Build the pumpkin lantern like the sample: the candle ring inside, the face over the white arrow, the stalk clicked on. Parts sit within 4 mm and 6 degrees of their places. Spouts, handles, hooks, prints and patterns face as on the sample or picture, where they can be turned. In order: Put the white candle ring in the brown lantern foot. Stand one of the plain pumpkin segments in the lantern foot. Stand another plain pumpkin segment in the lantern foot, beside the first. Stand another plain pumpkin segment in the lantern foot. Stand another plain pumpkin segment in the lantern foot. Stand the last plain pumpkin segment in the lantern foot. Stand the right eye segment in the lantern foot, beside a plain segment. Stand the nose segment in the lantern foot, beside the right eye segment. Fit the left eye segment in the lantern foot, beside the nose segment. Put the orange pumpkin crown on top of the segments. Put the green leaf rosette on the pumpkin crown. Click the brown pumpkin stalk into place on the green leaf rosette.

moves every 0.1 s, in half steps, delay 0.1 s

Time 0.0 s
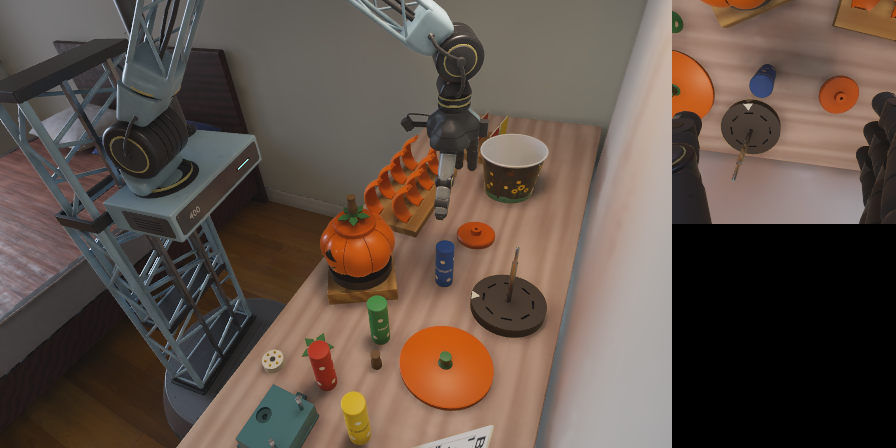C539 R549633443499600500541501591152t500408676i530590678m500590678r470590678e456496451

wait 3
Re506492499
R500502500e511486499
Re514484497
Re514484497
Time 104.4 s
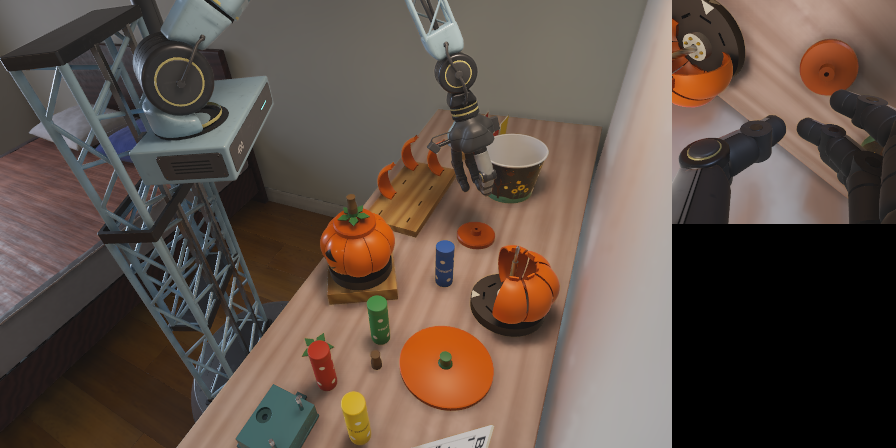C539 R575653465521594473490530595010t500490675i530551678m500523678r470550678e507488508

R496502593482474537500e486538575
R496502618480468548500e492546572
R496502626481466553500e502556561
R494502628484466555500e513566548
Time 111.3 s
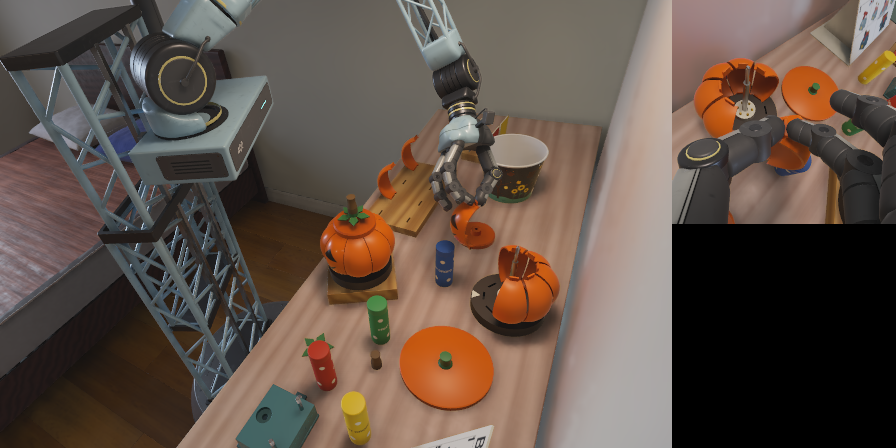C539 R561639433501561421404479483000t500489675i530551678m500512675r470550678e508498521

R511568395498476498500
R512566407498478498500e541598517
R509558422500482500500e538586504
R506542443502488500500e525568509
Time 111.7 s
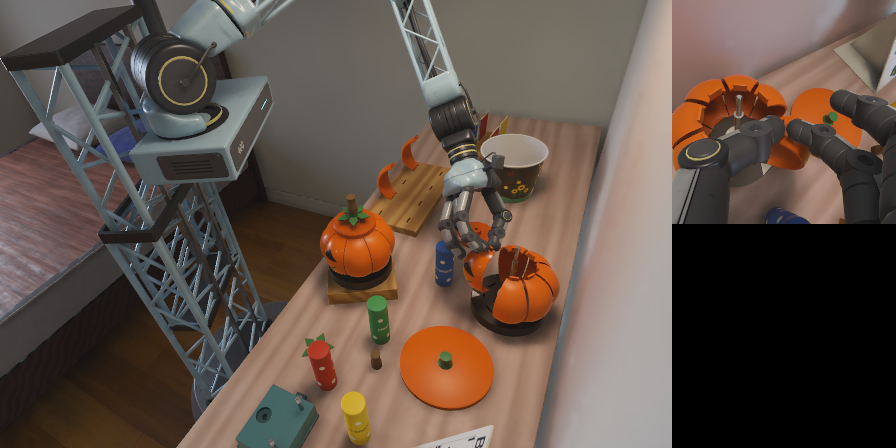C539 R564652412513560421408478468000t500489675i530551678m500512675r470550678e516515524

R504524470500492500500e509552521
R502510491e501534520
R501504496500498498500e499520515
Re499508506
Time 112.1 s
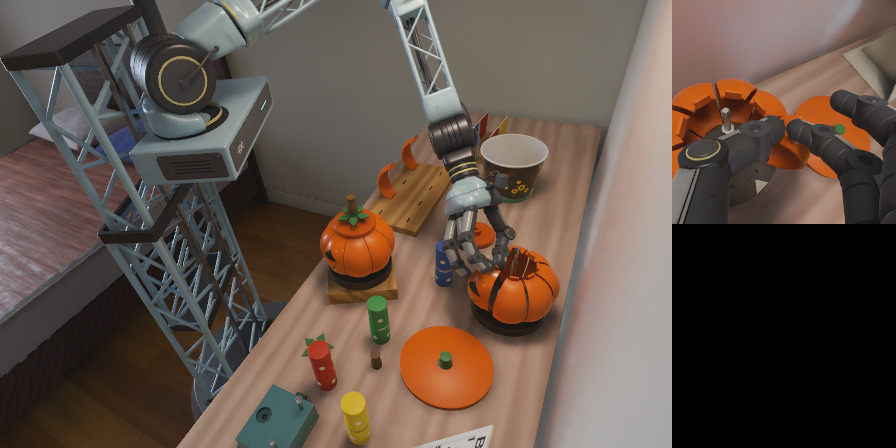C539 R565656406517561422409478464000t500489675i530551678m500512675r470550678e519526526

R500502498
hold
hold
R507502503
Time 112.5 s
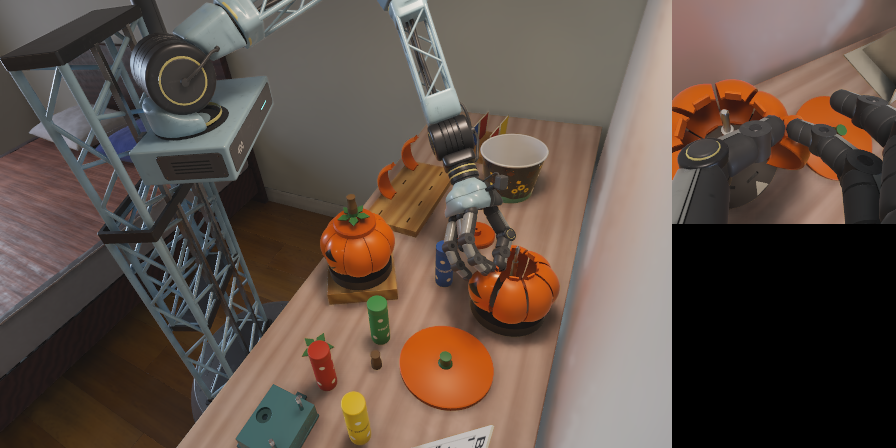C539 R565657406517561422409479463000t500489675i530551678m500512675r470550678e519527526

R513502505
R511504504
R504506501
R500506500
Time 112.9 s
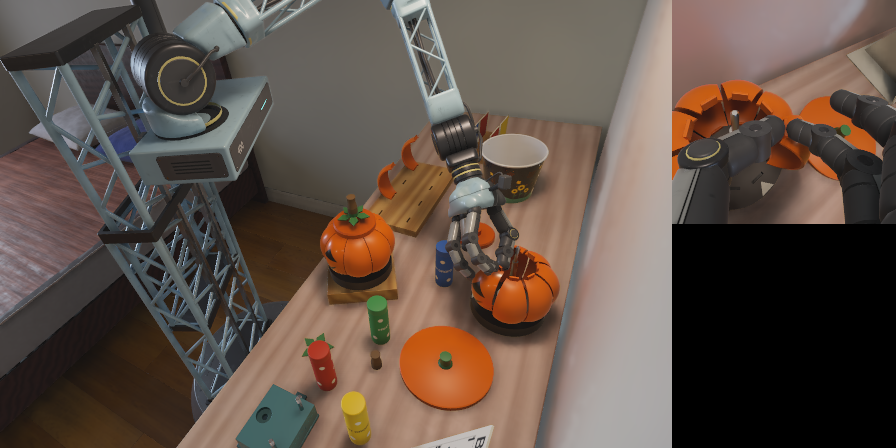C539 R567658406517561422409479464000t500489675i530551678m500512675r470550678e520526524

R500506500
R500504500
hold
hold
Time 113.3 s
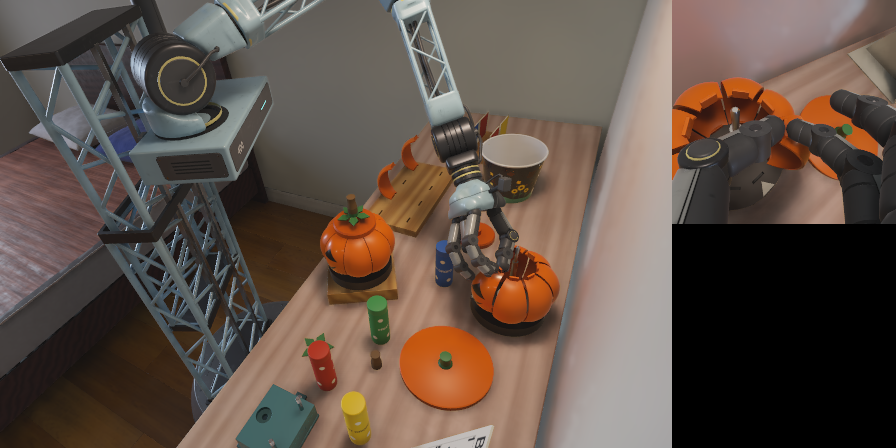C539 R567659406517561422409479463000t500489675i530551678m500512675r470550678e520527525

hold
R500506500498500502500
R502510502
R503514503498500502500
R503514503498500502500
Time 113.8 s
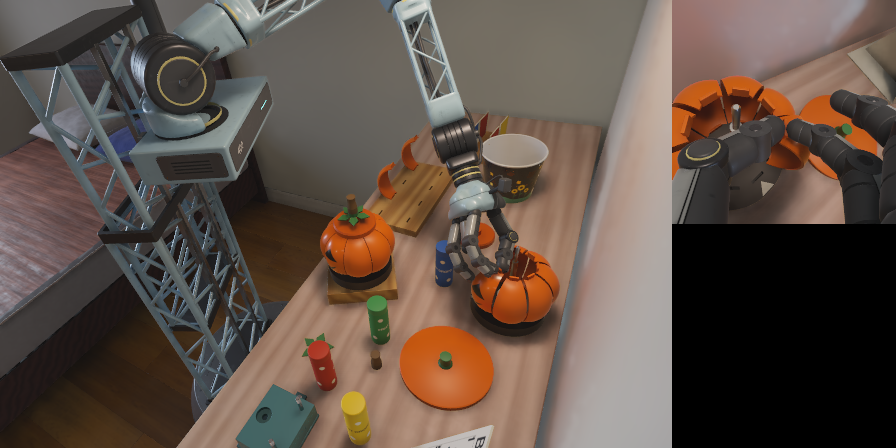C539 R567660407516560422410478464000t500489675i530551678m500512675r470550678e521527524

R503510503498498502500
R502506502
R500502502498500500500
hold
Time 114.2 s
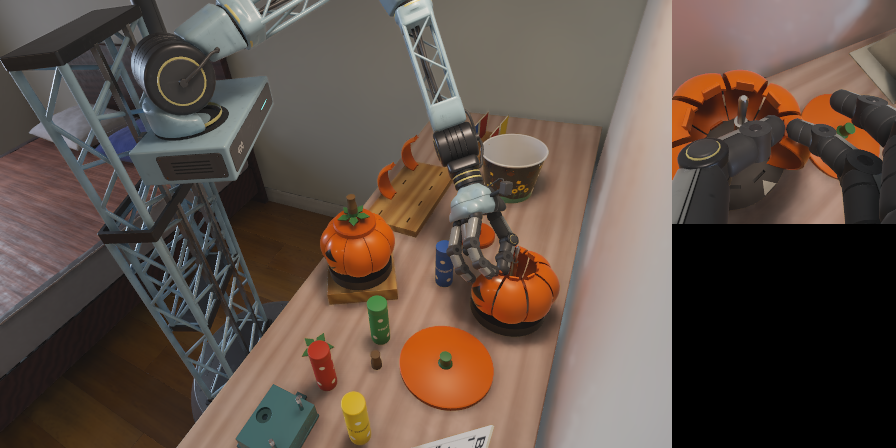C539 R567662407516560421410476463000t500489675i530551678m500512675r470550678e522529523

hold
hold
Rt500501500m500506499
hold
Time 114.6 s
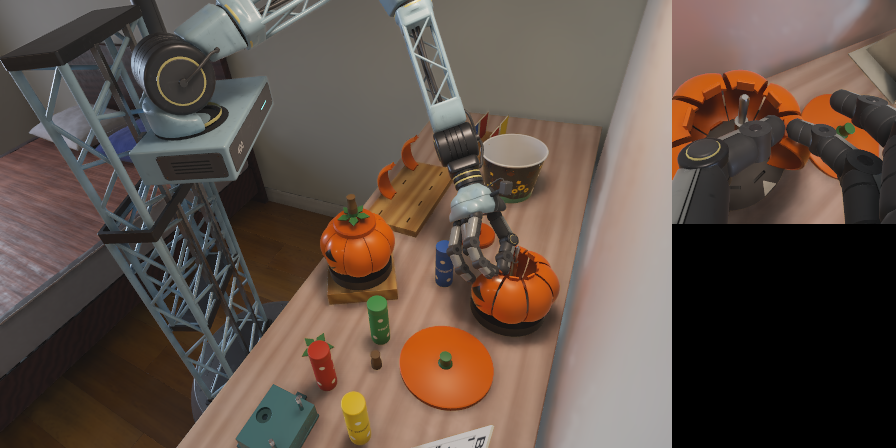C539 R567662407516559421410476464000t500489675i530551678m500512675r470550678e522529523

Rm500506499
Rm500506499
Rm500508500
Rm500506501
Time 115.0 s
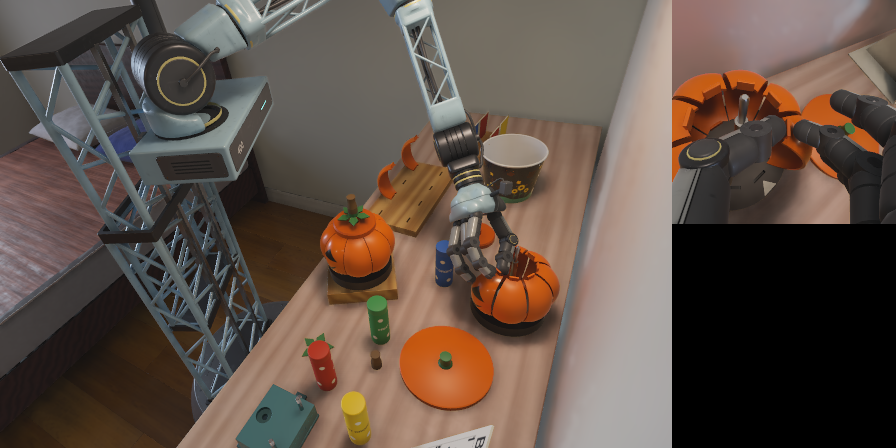C539 R567662407516559421410476464007t500490675i530551678m500520674r470550678e522529523

Rm500503501
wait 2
R500490500
R500478500
R498460502
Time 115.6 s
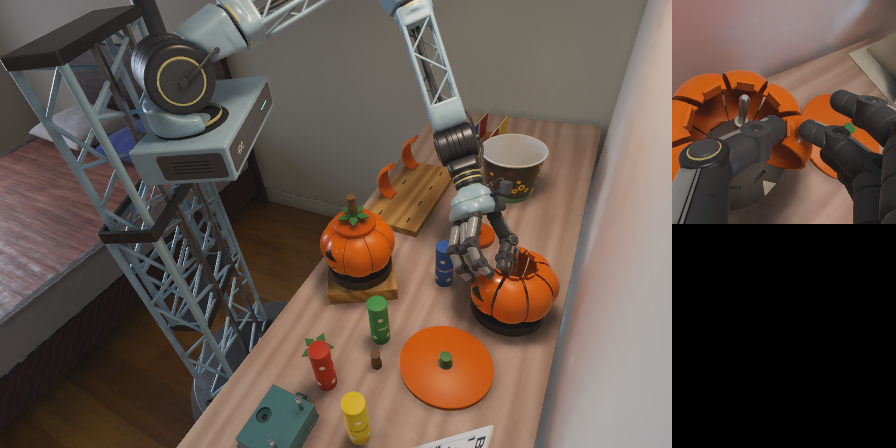C539 R567661407516559421410475464011t500490675i530551678m500524675r470550678e522528523

R498452509500502500500m500499501
R489462535502508500500m500499502
R479482562502516500500m500498502
R470494593500524500500m500499502e483452489
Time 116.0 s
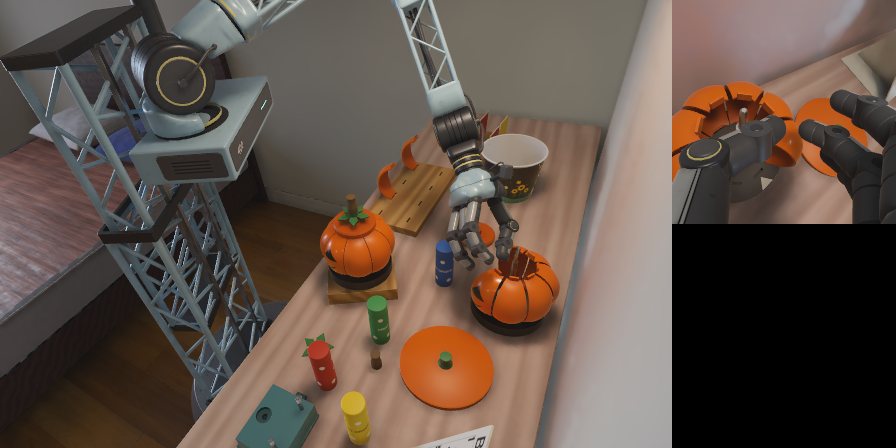C539 R567654409515559421410476465011t500490675i530551678m500524675r470550678e519517520

R464498613500528500500
R460500622502530500500m500499501
R460500624502530500500
R460500622502532502500
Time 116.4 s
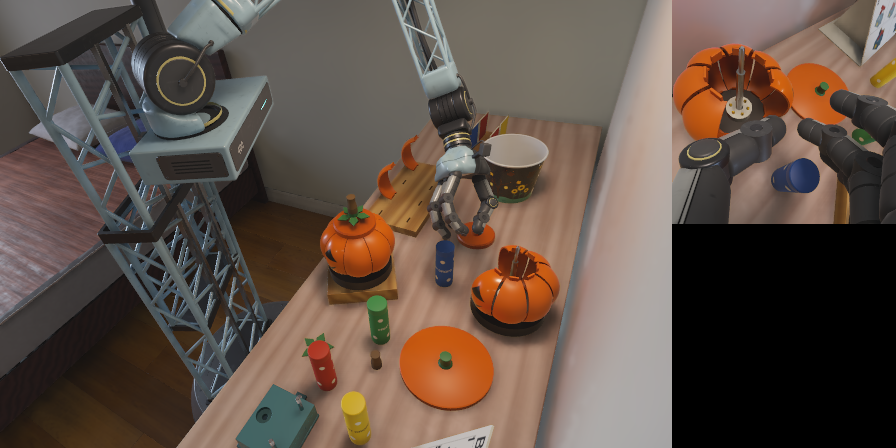C539 R559652433500560420404477483010t500490675i530551678m500523678r470550678e515508519

R458500624502532502500e487494515
R458500622500532500500
R458502624500532500500
R458502624502532500500
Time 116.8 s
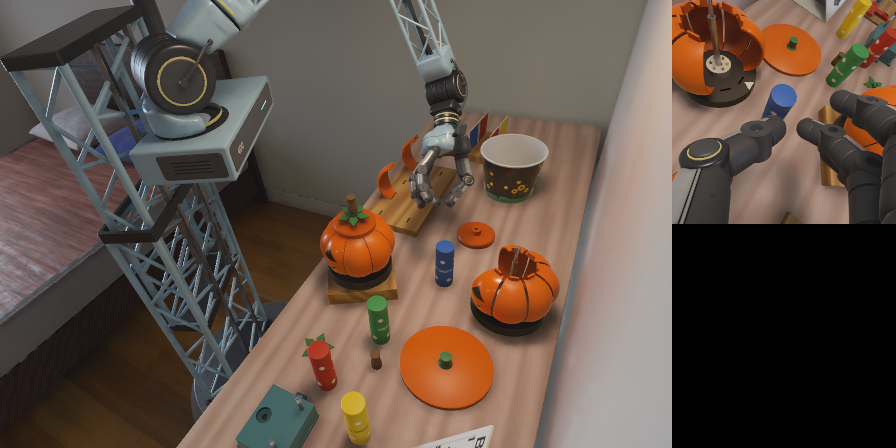C539 R549652458483561422403478504009t500490675i530551678m500522678r470550678e511506523

R460502622502532500500
R457500620502532500500e493512524
R458502622502532500500e492514526
R458502622502532500500e493516524
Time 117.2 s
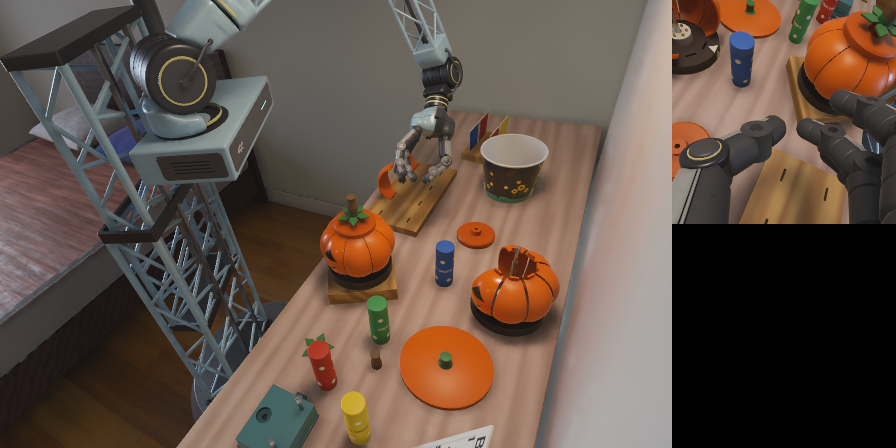C539 R540652485467562429406479525009t500490675i530551678m500522678r470550678e509507528

R459504620500532500500e495520522
R462516611500530500500e499528523
R465528598502526500500e503536524
R476532567502518500500
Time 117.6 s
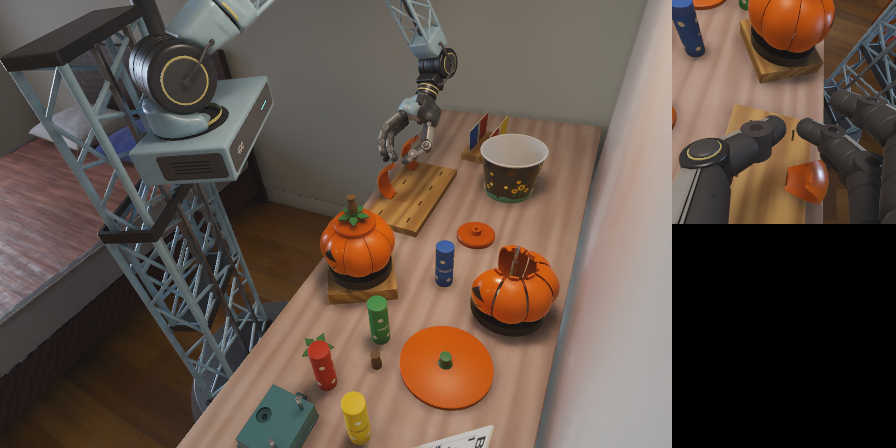C539 R531653510453563437413480545009t500490675i530551678m500522678r470550678e507510533

R486526536500510500500
R495516513500506500500
R499506504
hold
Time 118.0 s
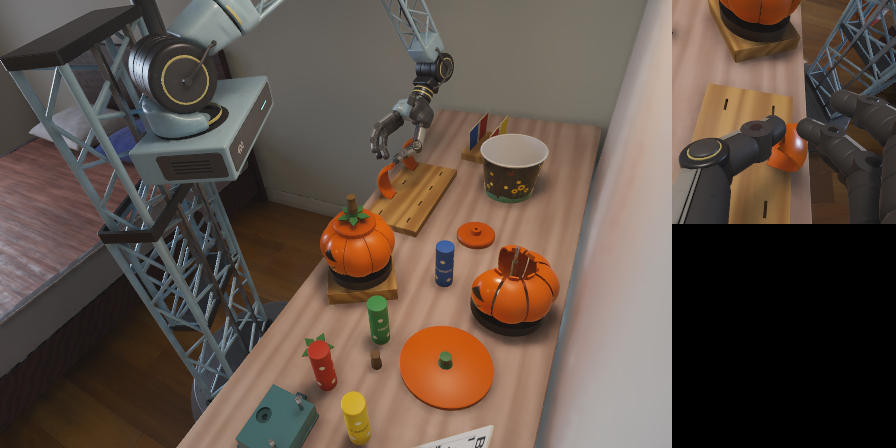C539 R528659520448563442417480552009t500490675i530551678m500522678r470550678e508516536

hold
R500510498
R500520498502500502500
R502524498
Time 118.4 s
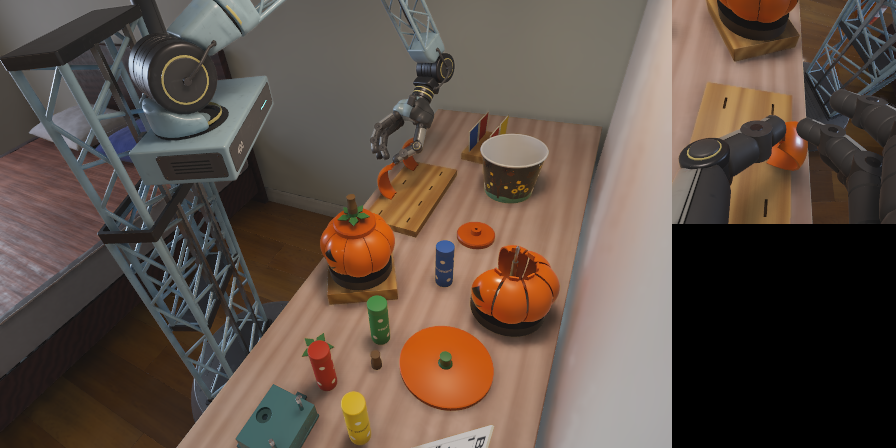C539 R528659520448563442417480553009t500490675i530551678m500522678r470550678e508516536

R502518500
R500512500
R500508500
hold
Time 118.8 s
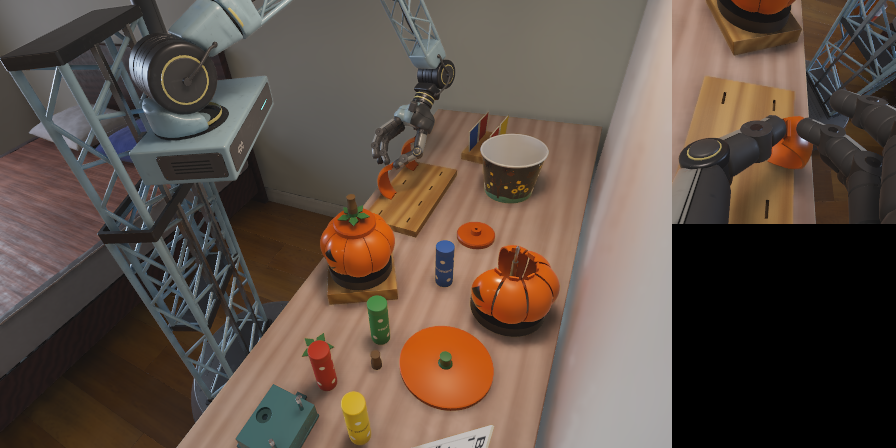C539 R528663520448563443418479553009t500490675i530551678m500522678r470550678e510520536

hold
hold
Rm500494501
Rm500488497
Rm500487496
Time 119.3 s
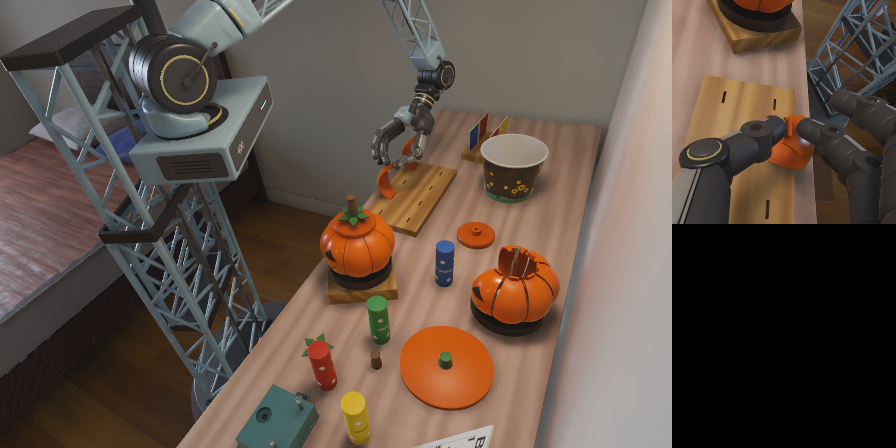C539 R528664520448563443418479553008t500490675i530551678m500522678r470550678e510520536

Rm500487495
Rm500487495
Rm500487494
Rt500502499m500487494
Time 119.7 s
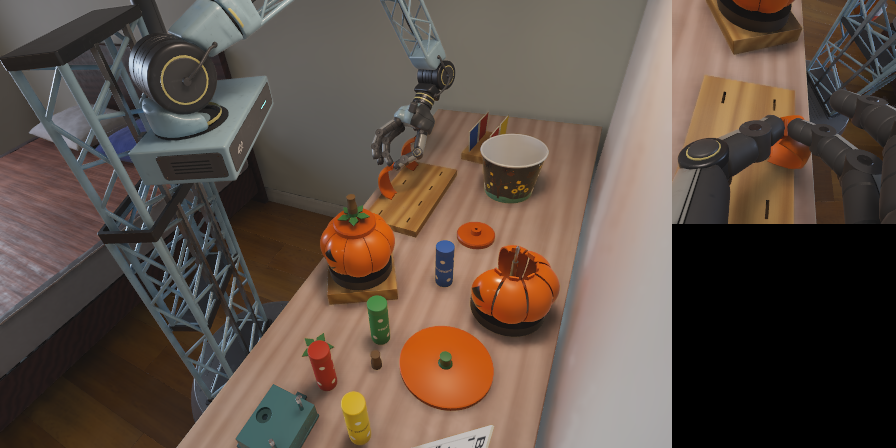C539 R528664520448563443418479553001t500488675i530551678m500513676r470550678e510520536

Rt500504498
Rt500506498
Rt500508497
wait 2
R500494498
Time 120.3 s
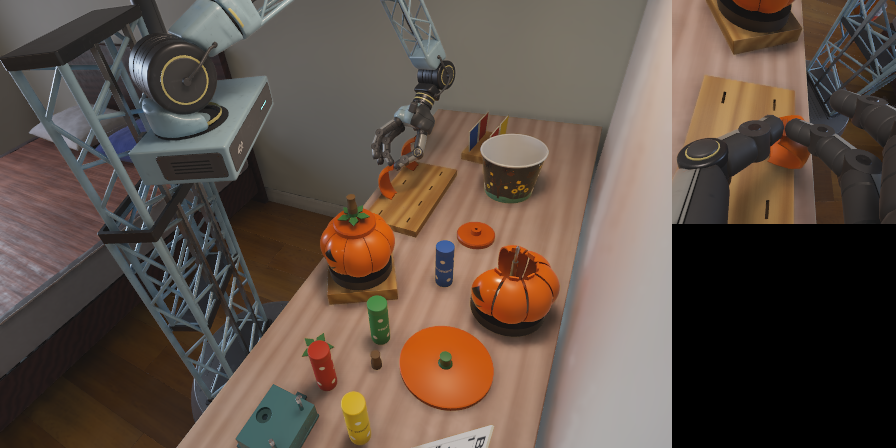C539 R528664520447563443418479553000t500488675i530551678m500511675r470550678e510520536

R500486498
R500474500
R500466500
R500468500
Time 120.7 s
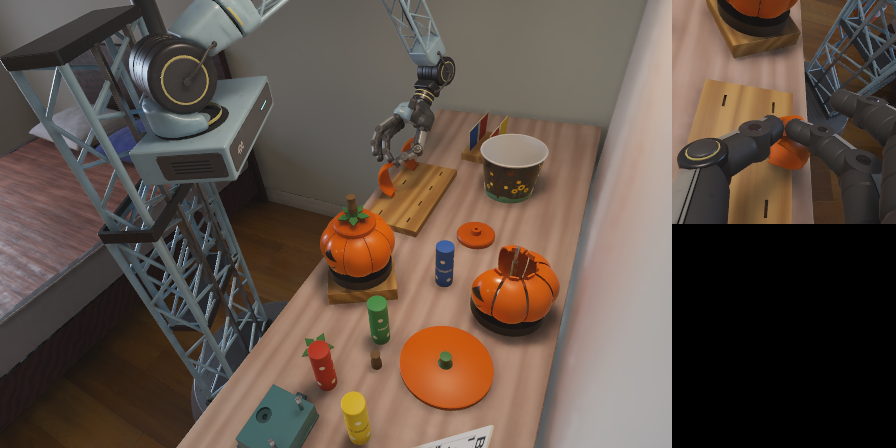C539 R528660520448563443418479553000t500488675i530551678m500511675r470550678e510518535

R500478500
R500488500
hold
hold
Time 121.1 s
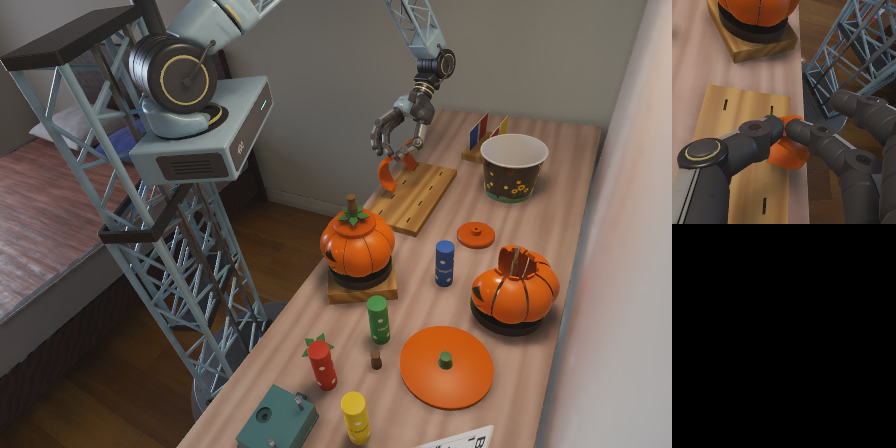C539 R528656520448563443417479553000t500488675i530551678m500511675r470550678e508513534

hold
R502492489
R506478474
R517450441500496500500e492456475
R529422409500494500500e487432460
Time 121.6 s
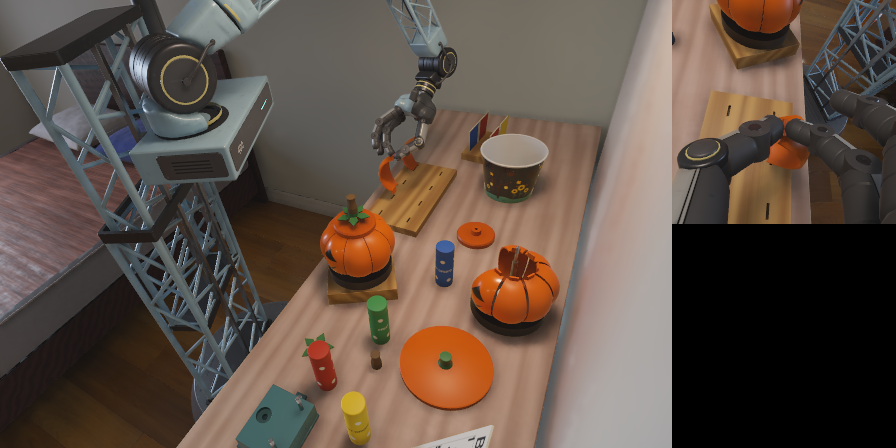C539 R529654517448563443418479553000t500488675i530551678m500511675r470550678e508512533

R534402386500494500500e485418444
R537400375500492500500
R538418370500492500500
R539444372498492500500
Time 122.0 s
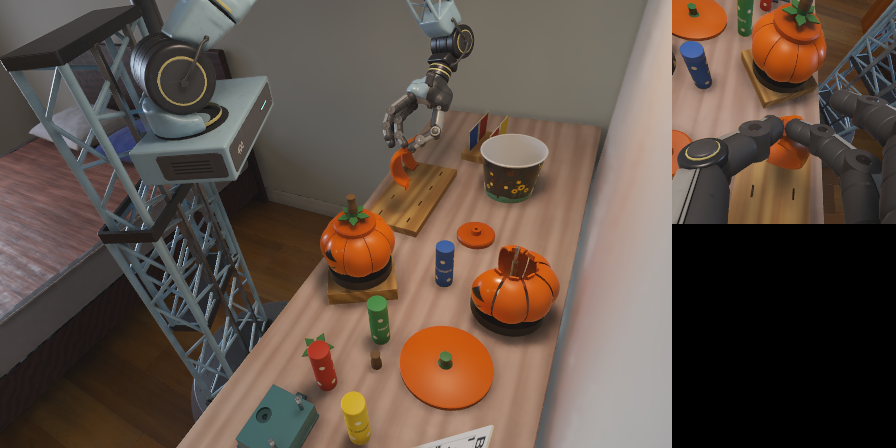C539 R536633492451564441415479548000t500488675i530551678m500511675r470550678e505495521

R539472372498492500500e510480453
R539490372498490500500e517494459
R539498372498490500500e523502458
R538502370498492498500e524506453
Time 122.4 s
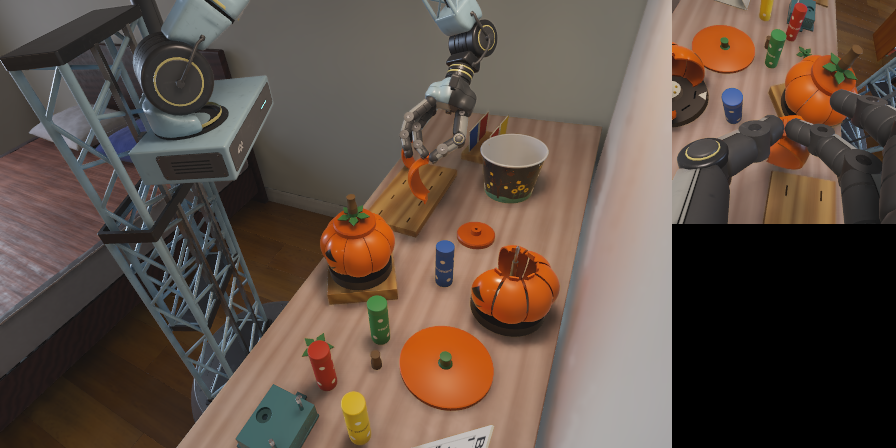C539 R544627464454564438412479543000t500488675i530551678m500511675r470550678e507489510

R540506370498492498500e526512453
R542512369498490500500e532520452
R549534370498490500500e544538451
R555558373500492498500e554560449
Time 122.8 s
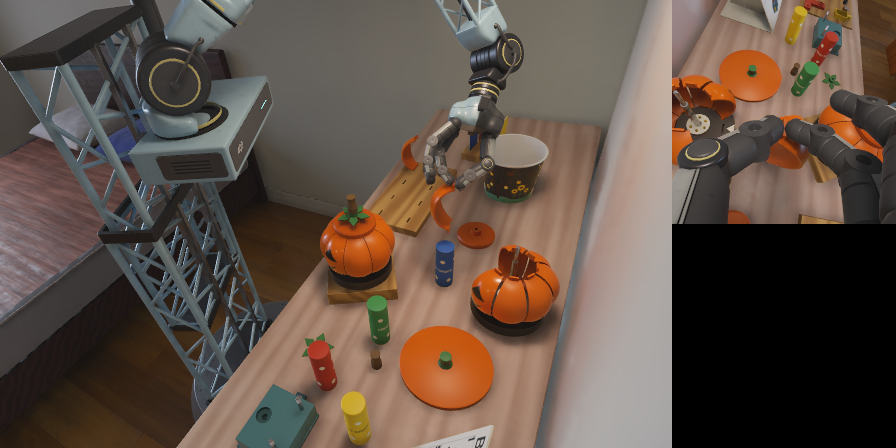C539 R553629437457563435410479538000t500488675i530551678m500511675r470550678e513492499

R554578395500494498500
R549588425500494498500
R538586459
R528578479
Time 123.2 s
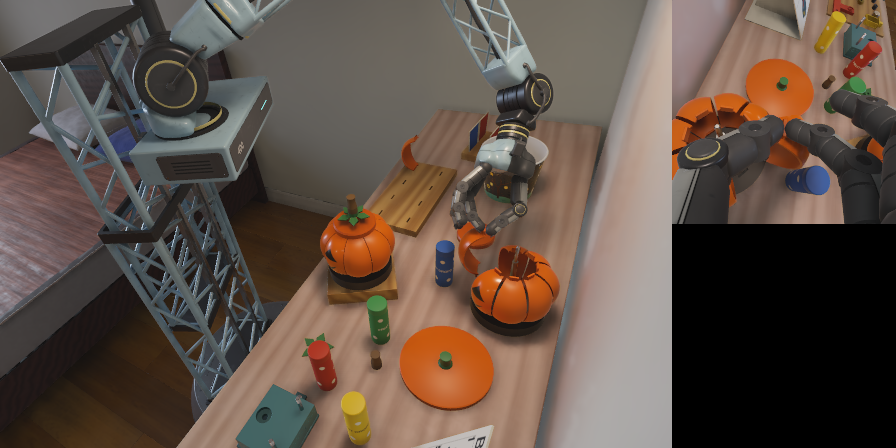C539 R564645417460563433409479535000t500488675i530551678m500511675r470550678e525507489

R519554494
R510528498
R502510500
R500504500
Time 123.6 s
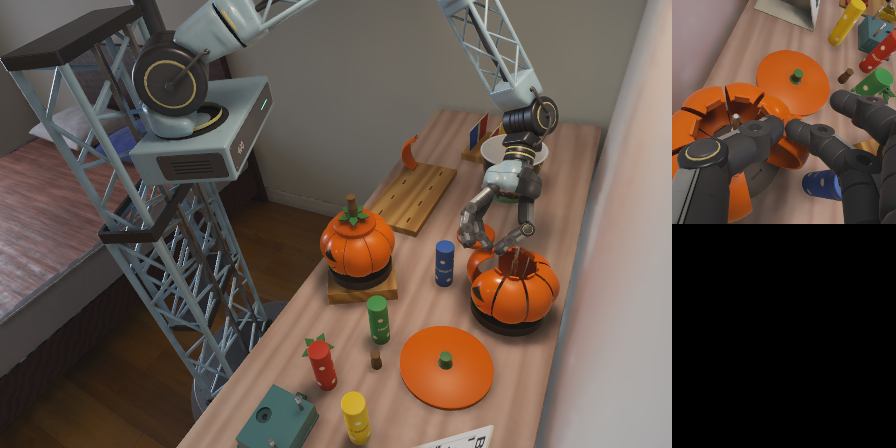C539 R567655415460563433408479535000t500488675i530551678m500511675r470550678e530517486

R500502500
hold
R500500500
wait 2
R500504500
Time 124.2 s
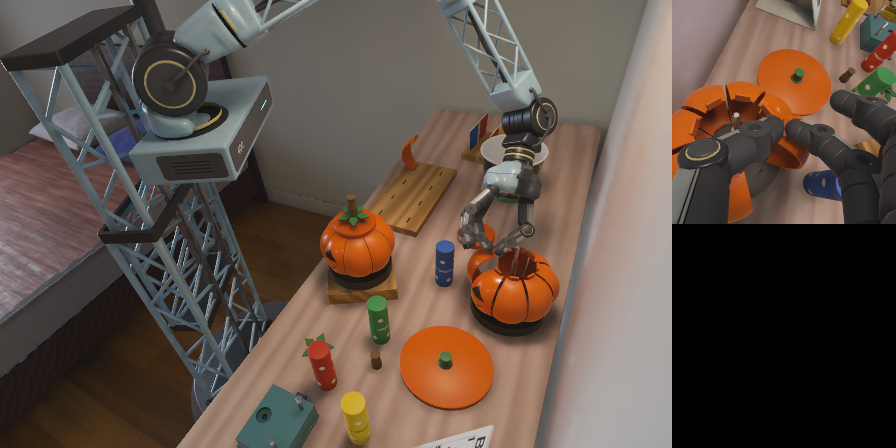C539 R567655415461563433408479534000t500488675i530551678m500511675r470550678e531518487

R498508500
R500512500
R500510500
R500508500
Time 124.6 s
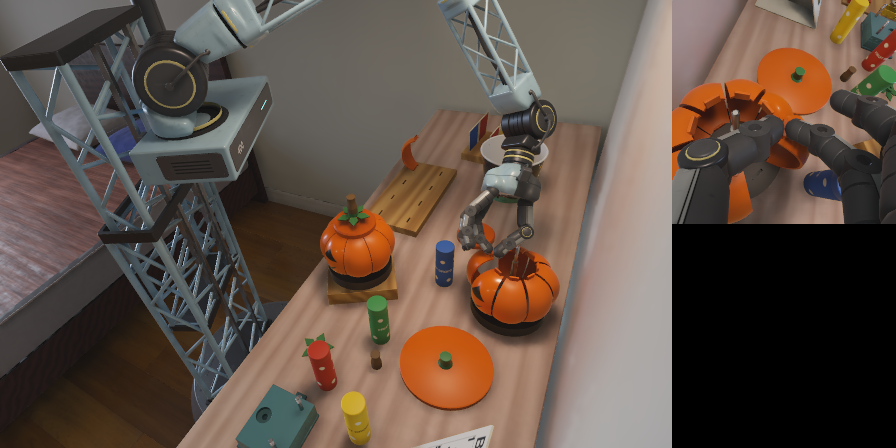C539 R567657415461563433408479534000t500488675i530551678m500511675r470550678e531519486

R500506500
R500508500
R500508500
hold
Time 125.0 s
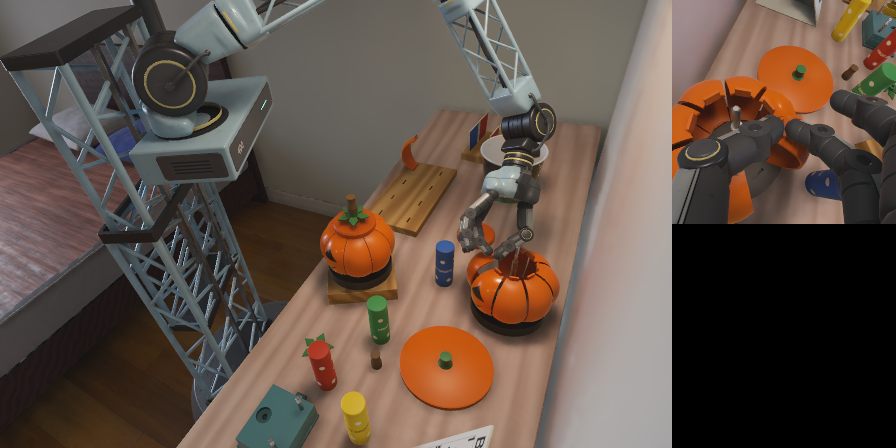C539 R567658415461563433408479534000t500488675i530551678m500511675r470550678e532520486

hold
hold
R502506498500500502500
R502510498
R503514497500498502500
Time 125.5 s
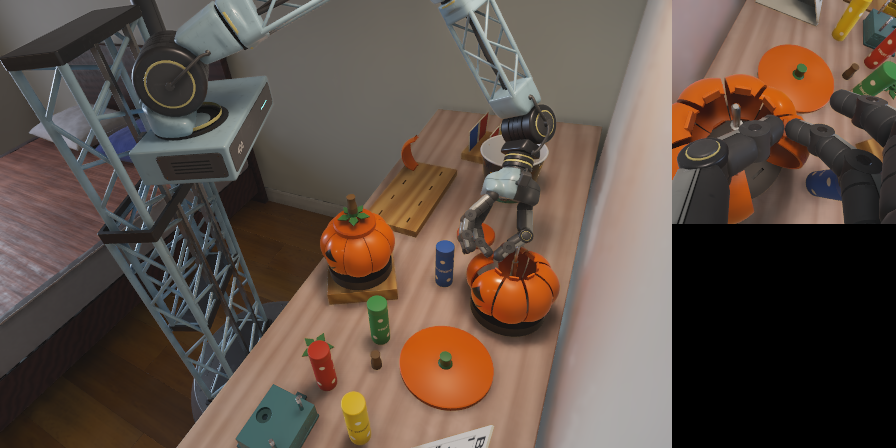C539 R567659415461563433408479534000t500488675i530551678m500511675r470550678e532521486

R504512499500498502500
R502508500
R502506498502500502500
hold
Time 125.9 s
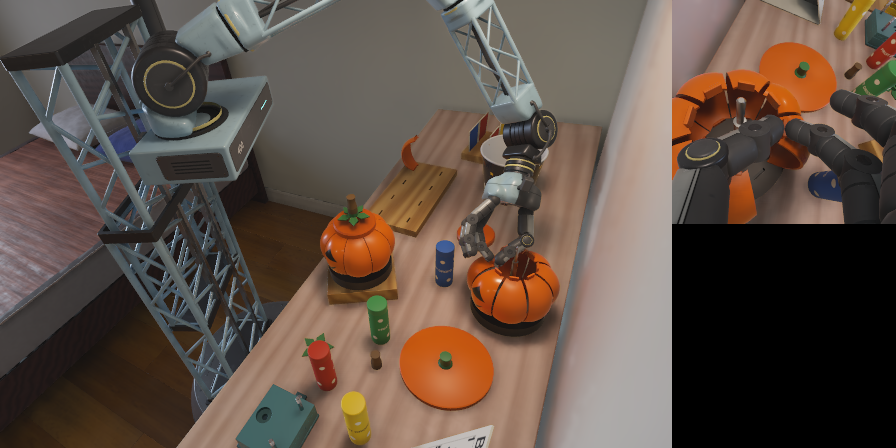C539 R568662415460562433408478533000t500488675i530551678m500511675r470550678e533524486

hold
hold
Rt500502499m500506499
Rt500503499
